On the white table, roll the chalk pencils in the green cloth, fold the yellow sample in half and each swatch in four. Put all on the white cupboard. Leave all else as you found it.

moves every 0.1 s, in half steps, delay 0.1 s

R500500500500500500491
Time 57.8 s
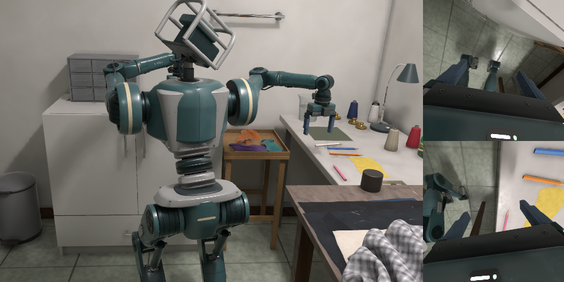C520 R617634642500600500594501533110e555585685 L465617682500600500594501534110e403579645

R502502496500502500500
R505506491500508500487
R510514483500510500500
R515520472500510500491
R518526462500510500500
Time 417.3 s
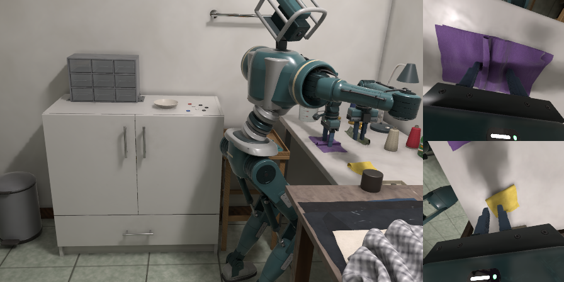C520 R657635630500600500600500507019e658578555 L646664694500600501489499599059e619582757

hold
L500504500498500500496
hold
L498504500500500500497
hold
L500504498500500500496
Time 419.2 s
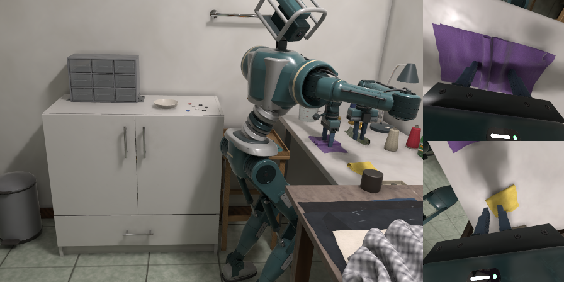C520 R657635630500600500600500507019e658578555 L646664694500600500489499599068e619582757

L498504500500500500510
hold
hold
hold
L500504500500500500510
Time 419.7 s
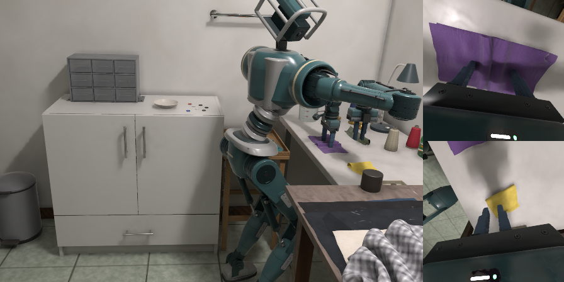C520 R657635630500600500600500507019e658578555 L646664694500600501489499599078e619582757

hold
hold
hold
L500504502498500500511
hold
L498504500
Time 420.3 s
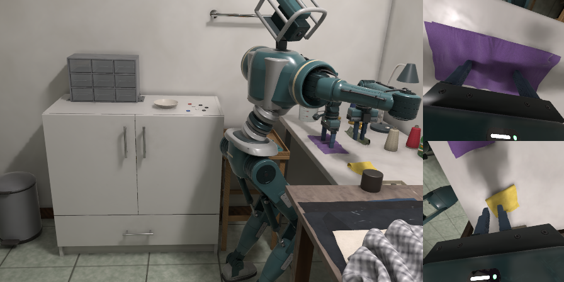C520 R657635630500600500600500507019e658578555 L646664694500600500489500599096e619582757

hold
hold
hold
L498488500
L498474500500500500496
L500476500500500500500
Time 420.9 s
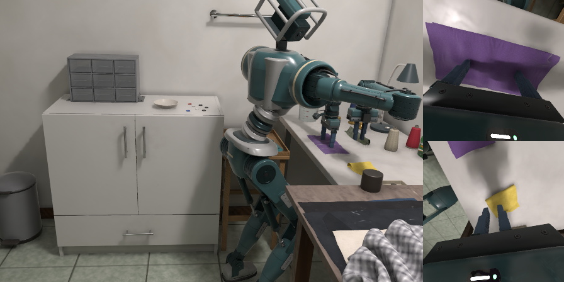C520 R657635630500600500600500507019e658578555 L646662694500600500489500599097e619581758

L500490500500500500496
hold
L500500500500500500497
L500500500
L500500500500500500496
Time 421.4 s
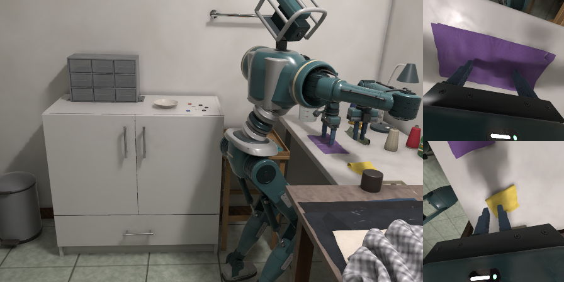C520 R657635630500600500600500507019e658578555 L646660694500600501489499599087e619579758

hold
L500500500500500500496
hold
L500500500500500500496
hold
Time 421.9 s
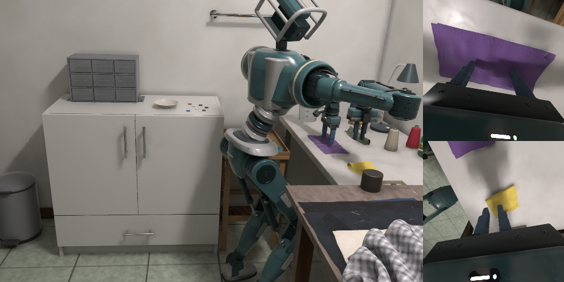C520 R657635630500600500600500507019e658578555 L646660694500600501489499599076e619579758

L500498500500500500496
hold
L500500500500500500496
hold
L500500500500500500497
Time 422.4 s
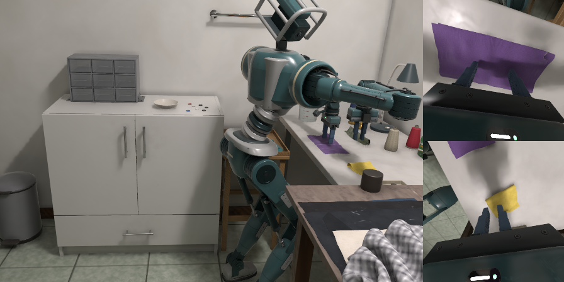C520 R657635630500600500600500507019e658578555 L646659694500600501489499599067e619579758

hold
L500500500500500500496
hold
L502500500500500500496
hold
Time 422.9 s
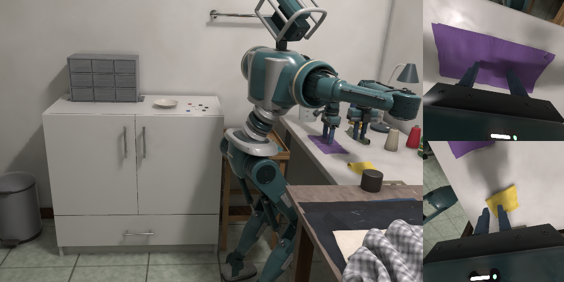C520 R657635630500600500600500507019e658578555 L646659694500600501489499599057e619579758

L500500500500500500497
hold
hold
L500512500
L500524500
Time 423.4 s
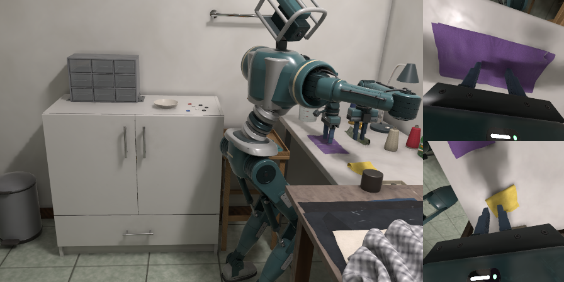C520 R657635630500600500600500507019e658578555 L646659694500600501489499599053e619579758

L500522500
L500512500
L500506500
L500506500
hold
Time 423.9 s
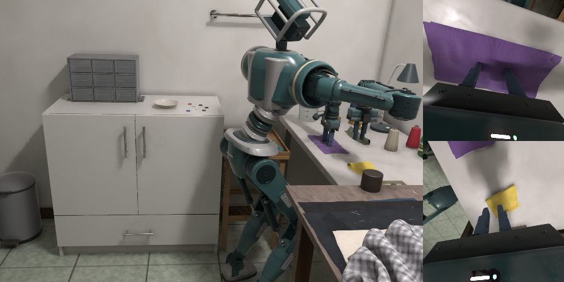C520 R657635630500600500600500507019e658578555 L646664694500600501489499599053e619582758

hold
L498504500498500500496
hold
hold
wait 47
L500504498500500500496
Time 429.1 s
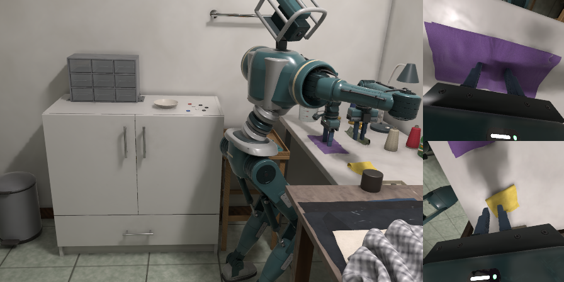C520 R657635630500600500600500507019e658578555 L646664694500600500489500599049e619582758

hold
hold
L498504500498500502497
hold
L500504500500500500500
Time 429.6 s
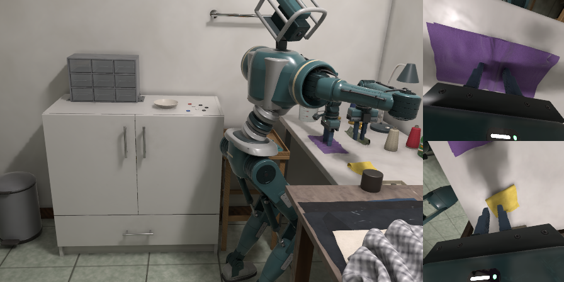C520 R657635630500600500600500507019e658578555 L646664694500600500489500599043e619582758

L500504500500500500497
hold
L498504500500500500497
hold
hold
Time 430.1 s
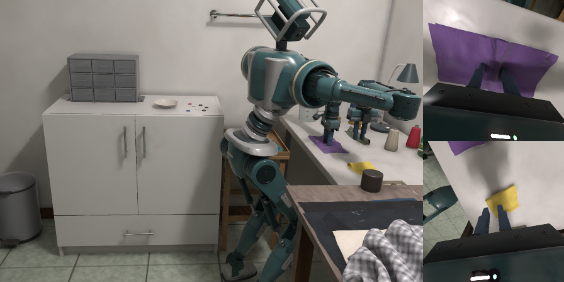C520 R657635630500600500600500507019e658578555 L646664694500600501489499599037e619582757

L498504500500500500496
hold
L500504502500500502497
hold
L498504500500500500500
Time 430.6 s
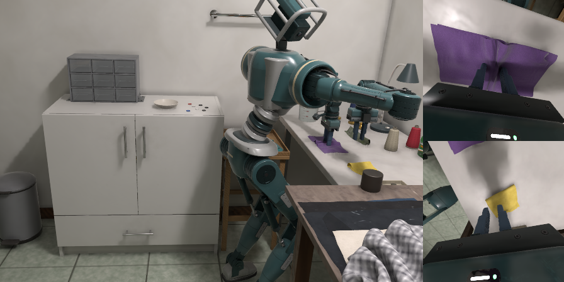C520 R657635630500600500600500507019e658578555 L646664694500600500489500599031e619582758

hold
L500504500500500500497
L500504500500500500508
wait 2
L498504502500500500496
hold
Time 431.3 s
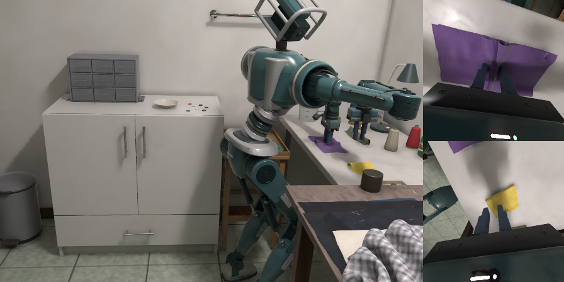C520 R657635630500600500600500507019e658578555 L646664694500600500489500599029e619582758

hold
hold
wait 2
L500504500500498502496
hold
L498504500500500500500
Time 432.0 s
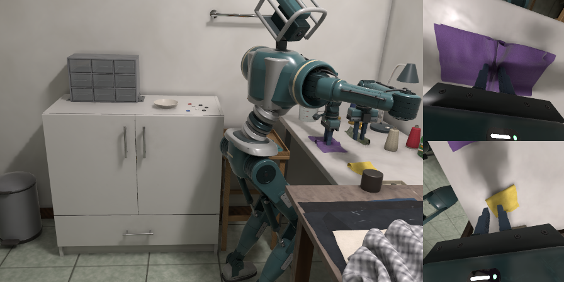C520 R657635630500600500600500507019e658578555 L646664694500600501489499599021e619582758

L498504500
L498504500500500500496
hold
hold
hold
L498504500500500500495
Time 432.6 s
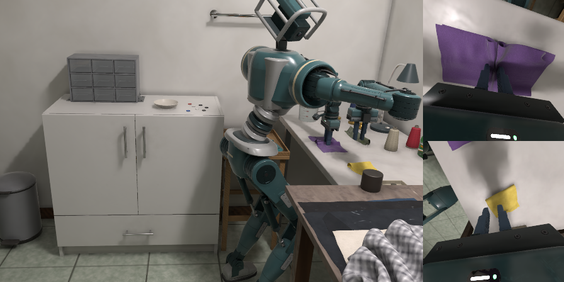C520 R657635630500600500600500507019e658578555 L646664694500600501489499599018e619582758

hold
hold
hold
L500504500500500502496
hold
L498504500500500500497
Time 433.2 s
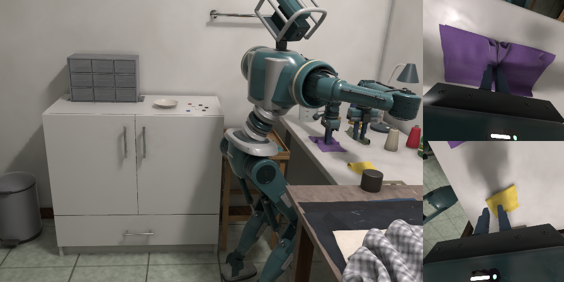C520 R657635630500600500600500507019e658578555 L646664694500600501489499599008e619582757

hold
L498504502500500500497
hold
hold
L498504502500500502504
hold
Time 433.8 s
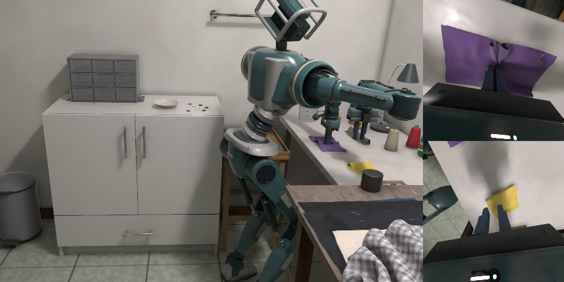C520 R657635630500600500600500507019e658578555 L646664694501600500489500599003e619582758

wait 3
L500500500
L500496500
L500488500
L500480500
L500476502
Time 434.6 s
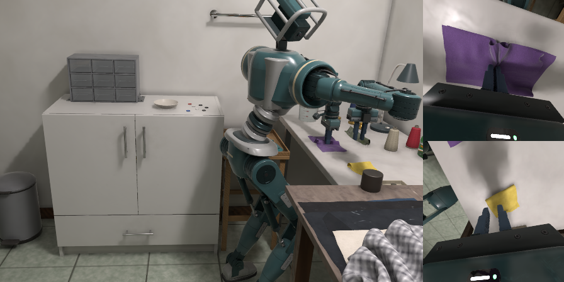C520 R657635630500600500600500507019e658578555 L646662694500600500489499599004e619581758

L500474500
L500470500e498478504
L500466500e498476504
L500466500e498474504
L500470500e498480504
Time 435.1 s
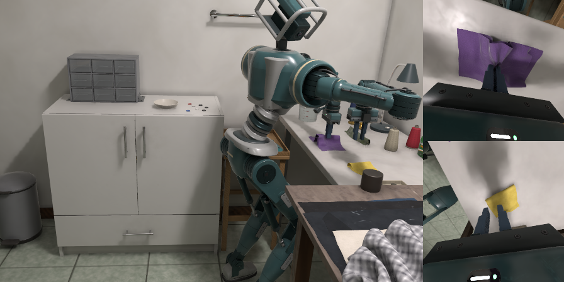C520 R657635630500600500600500507019e658578555 L646654694500600500489500599004e618576759

L500476500
L500484500
L500492500
hold
hold
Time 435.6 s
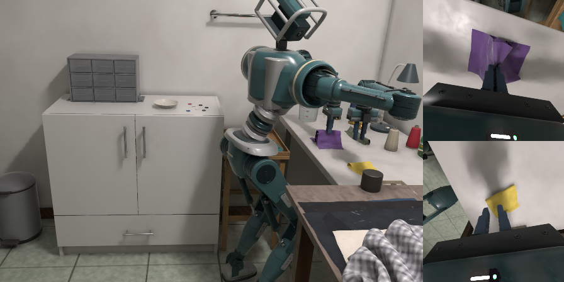C520 R657635630500600500600500507019e658578555 L646649694500600500489500599004e618573759

hold
L500492500
L500482500
L500470502
L500462502
L500458502
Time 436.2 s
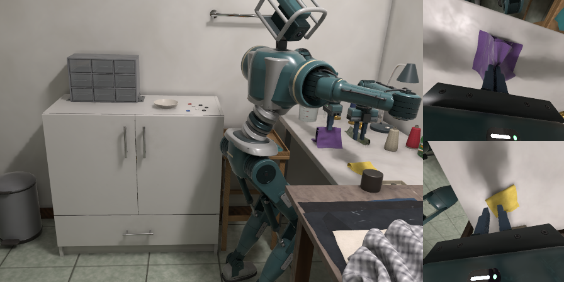C520 R657635630500600500600500507019e658578555 L646644694500600500489500599004e617571760

L500460504
L501464508500506500500
L500466514500514500500
L501468522500516500500
L503470526500514500500
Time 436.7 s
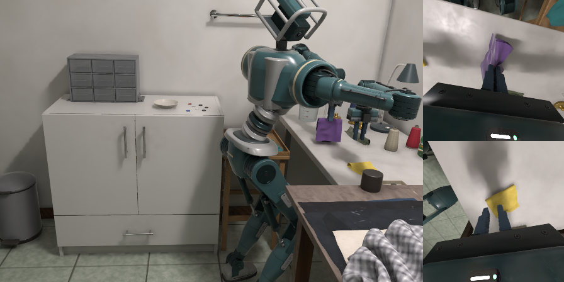C520 R657635630500600500600500507019e658578555 L646633696500600500496500600004e615566762

L503476522500514500500
L500484516500514500500
L501492508500510500500
hold
L500500500
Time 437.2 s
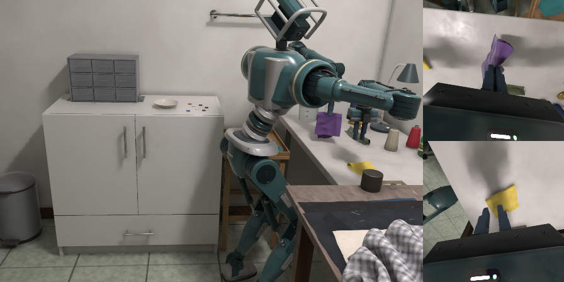C520 R657635630500600500600500507019e658578555 L646629701500600500507500600004e611563766

hold
hold
hold
hold
hold
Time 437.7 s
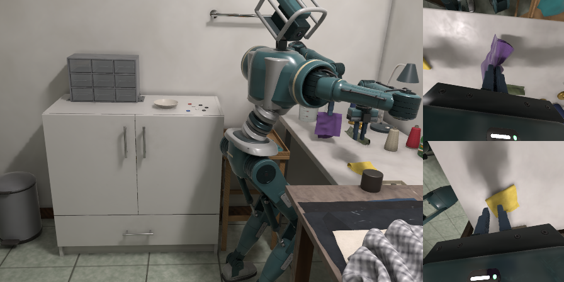C520 R657635630500600500600500507019e658578555 L646629701500600500507500600004e611563766

hold
hold
L495500509500512500500
L486500520500526500500
L474498533500532500500
L465496544500532500500
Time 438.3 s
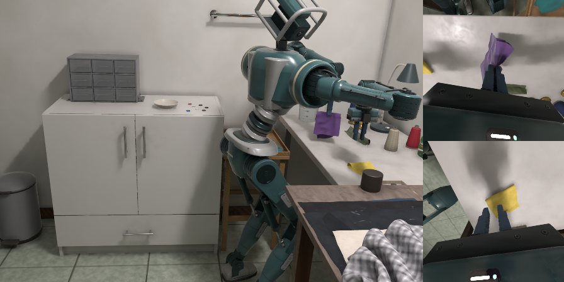C520 R657635630500600500600500507019e658578555 L645629703500600500516500599004e609563768

L458496555500530500500
L453496562500530500500e429494547
L450498566500532500500
L448498567500532500500
L449498562500530502500
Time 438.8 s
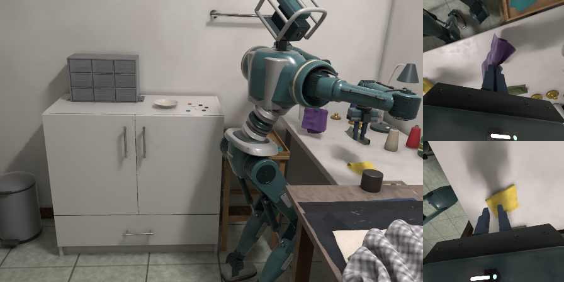C520 R657635630500600500600500507019e658578555 L633628718501600500545500589004e592563780

L452498556502530502500
L456500552502532500500
L456502550500532500500
L454506550500532500500
L454510550500534500500
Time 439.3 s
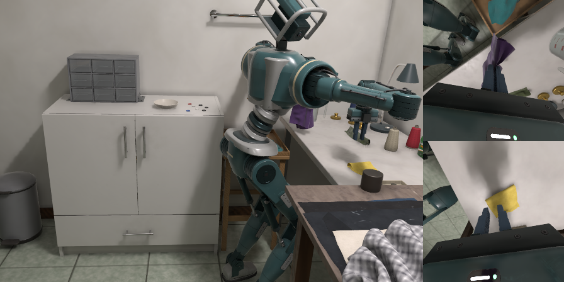C520 R657635630500600500600500507019e658578555 L620628734500600500569500573004e569567788

L453512548500534500500
L455514546502534500500
L459516543502532500500
L464518538500532502500
L472520534500534502500
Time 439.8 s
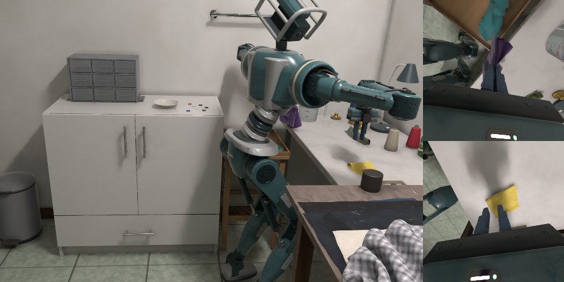C520 R657635630500600500600500507019e658578555 L607631747501600500588499548004e545572788

L481522528500532500500
L487528524498526504500
L490534519499518510500
L494542515499516512500
L495548513499516512500
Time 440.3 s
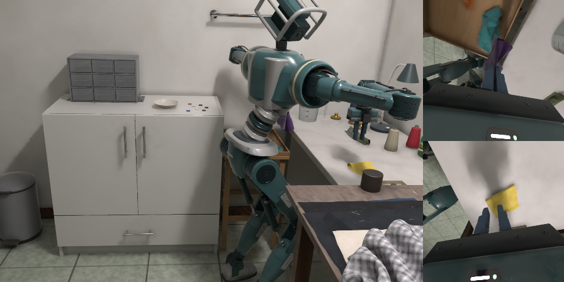C520 R657635630500600500600500507019e658578555 L602639754496600499597504524004e537574787

L495544511499516510500
L497538506497514510500
L506530503497508512500e539498509
L520522502499502512500e554494510
L535518504499500510500e565496506
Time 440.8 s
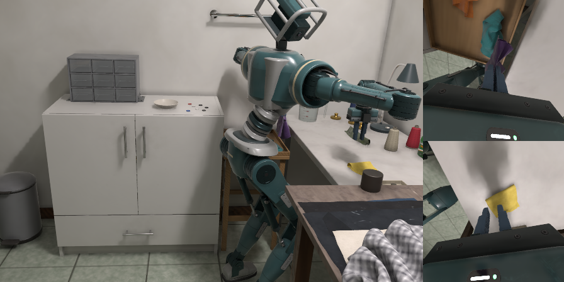C520 R657635630500600500600500507019e658578555 L602650756485599499598515511004e545575788

L545518503499500510500
L551516504499500510500
L551512504499500510500
L539508503499500512500
L526504501499500510500
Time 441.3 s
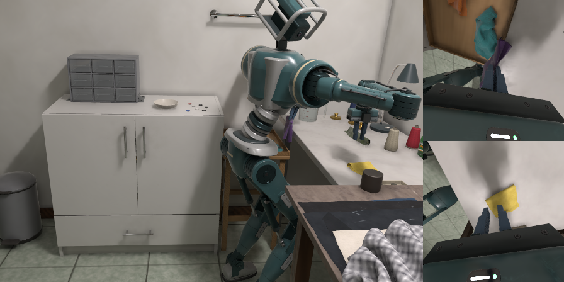C520 R657635630500600500600500507019e658578555 L614654757474597498596526511004e565575789

L512502501501500506500
hold
L500500500
hold
hold
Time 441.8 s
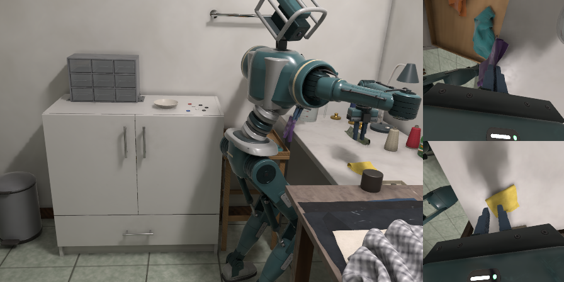C520 R657635630500600500600500507019e658578555 L617655758469595498595531511004e571576788

hold
hold
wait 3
L508500501
L518502502498500502500
L532502502498500504500
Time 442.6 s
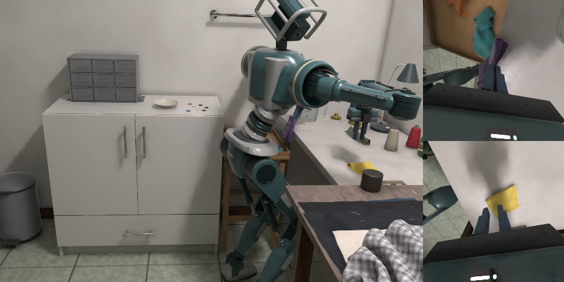C520 R657635630500600500600500507019e658578555 L618655758469595498595531511004e571576788

L543504503500500504500
L553504504500500504500
L561504505
L565504506500500502500e564498476
L565506504500502504500e563502472
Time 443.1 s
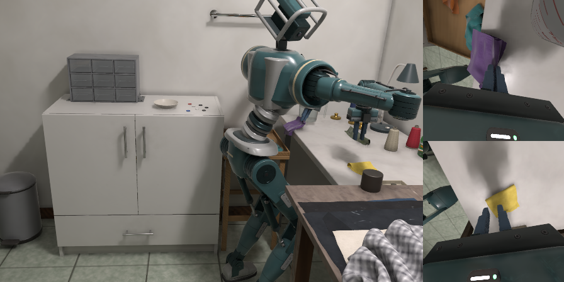C520 R657635630500600500600500507019e658578555 L630656759466594497593534511004e584577784

L561504505e555508473
L553506504500500502500
L549504504
L549504504
L549504504
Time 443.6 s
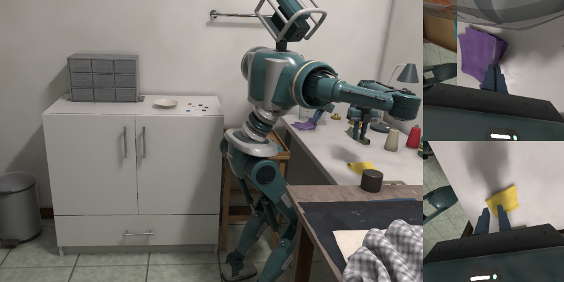C520 R657635630500600500600500507019e658578555 L646657760463593497592537510004e599579777

L547504503
L543504503
L537504504
L527502503
L518502502
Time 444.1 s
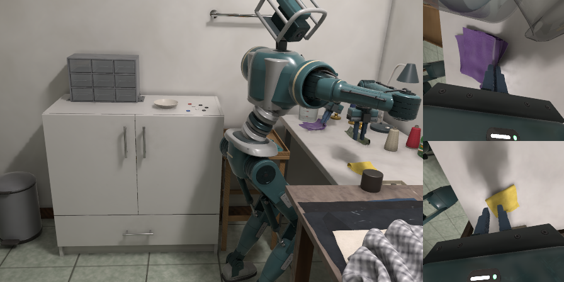C520 R657635630500600500600500507019e658578555 L658658760463593497592537510004e609582769

hold
hold
L500500500
hold
L500500500500498502500
L502500498500488502500
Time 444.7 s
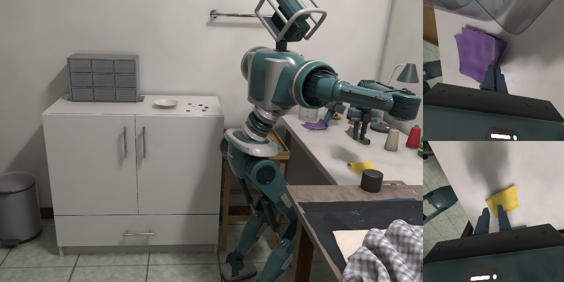C520 R657635630500600500600500507019e658578555 L661658761463593497592537510004e611582767

L502500498500478500500
L504500498500474500500
L506500497500472500500
L505500495500472500500
L506500497500474500500
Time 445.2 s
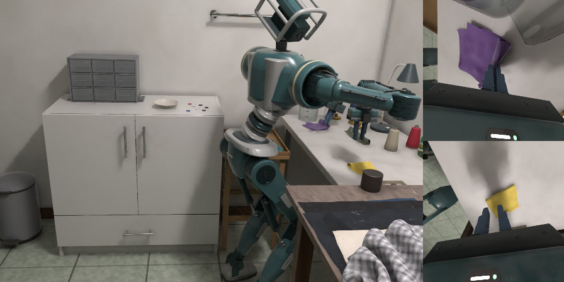C520 R657635630500600500600500507019e658578555 L662658760464593490588537528004e611583767

L506500497500474500500
L506500497500472500500
L504500498500472500500
L504500498500474500500
L502500498500484500500
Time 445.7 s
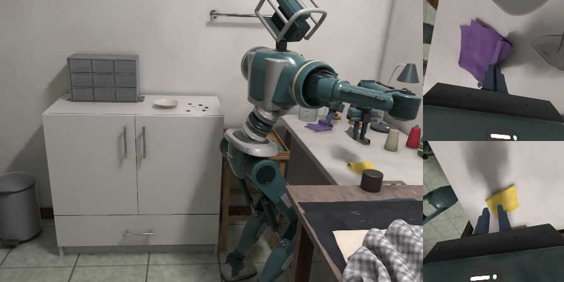C520 R657635630500600500600500507019e658578555 L663658759468593481578537550004e610584767

hold
hold
L504506503498508502500
L507510505497514504500
L508512503495516505500
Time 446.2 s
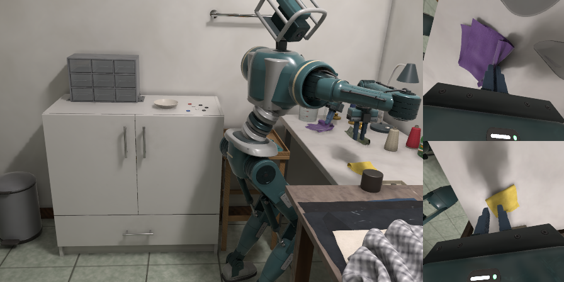C520 R657635630500600500600500507019e658578555 L664659759468592479575538554004e610585767

L508510503497514504500
L504506502498510502500
hold
hold
L500500500500498500510
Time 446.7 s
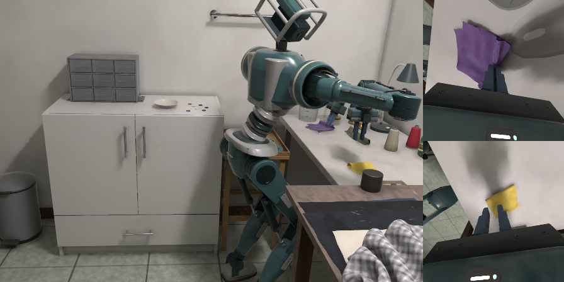C520 R657635630500600500600500507019e658578555 L665661760463591480579542544004e615588761

L500500500500500500506
hold
hold
L500500500500498500509
L500498500
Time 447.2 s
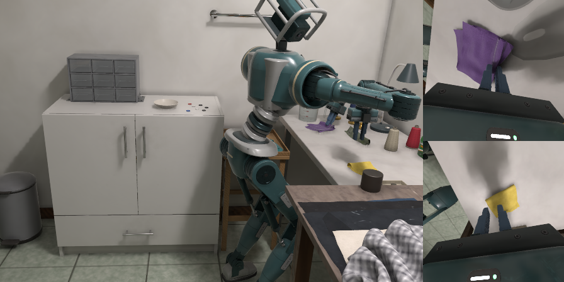C520 R657635630500600500600500507019e658578555 L665661760463591480579542544009e615588762

hold
hold
hold
L504494502
L511486505502502498504
L515478506502502496500
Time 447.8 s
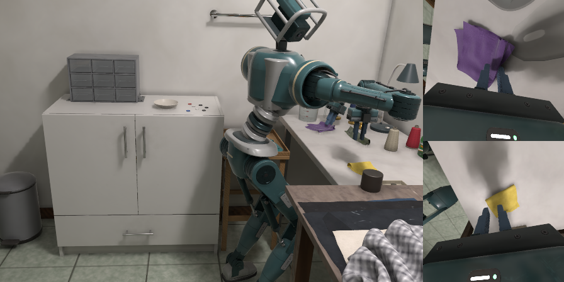C520 R657635630500600500600500507019e658578555 L665660760463591480579542545018e615588762

L515474508502500496504
L515472510502500496500
L511472511503500494500
L499472510505504489500
L485472512506508485503
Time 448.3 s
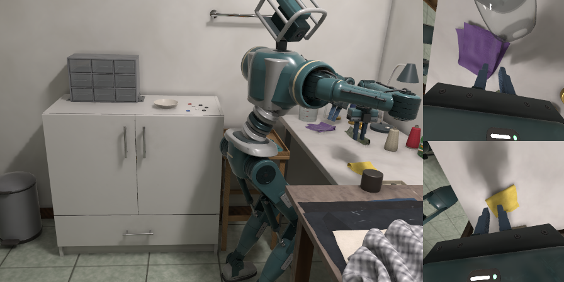C520 R657635630500600500600500507019e658578555 L669653762468593482581537545024e615584762

L471472511508510483500e444456557
L463472510508512483500e434458556
L459472509506512483500
L459476507506512483503
L470480506506512481500
